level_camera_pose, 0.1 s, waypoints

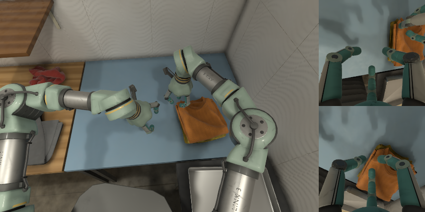R 77 618 401, -4 100 -1, 98 4 18, 30, tips 0 -23 147, 20 12 147, -20 12 147. L -41 589 302, 29 91 29, 69 -42 59, 54, tips 0 35 146, 31 -18 147, -30 -18 147. Base. Camera 729, 0 86 52, 100 0 0
R519654350496600499598504518030t500500500i500500500m500500500 L490647325529591529569458559054t500500500i500500500m500500500 B500500500

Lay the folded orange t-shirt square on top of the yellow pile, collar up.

R520653350498600499598502518031t500499500 L490647325530591529569459559054t500501500
